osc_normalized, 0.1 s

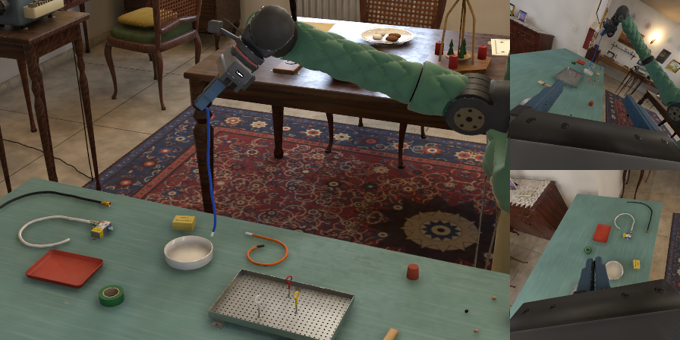R 689 -752 1211, 30 -65 -70, -91 -42 0, 4. L 687 -9 1078, -2 -100 -7, -98 0 21, 110. Camera 2022 -171 1789, -84 -30 -45, -32 95 -3

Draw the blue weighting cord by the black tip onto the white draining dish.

[-0.026, -0.092, -0.003, -0.004, -0.005, 0.013, 1.00, 0.000, 0.000, 0.000, 0.000, 0.000, 0.000, -1.00]
